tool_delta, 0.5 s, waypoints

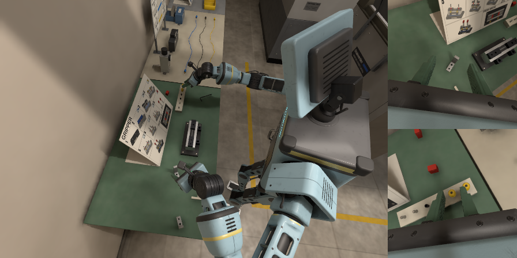R -3 894 904, -60 77 21, 35 2 94, 30. L -9 749 259, -46 74 49, 73 -1 69, 62. Base. Camera 984, 5 85 53, 100 -6 0

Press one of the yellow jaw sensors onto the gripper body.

R502501515497498502500 L500500500500500500500 B500500500
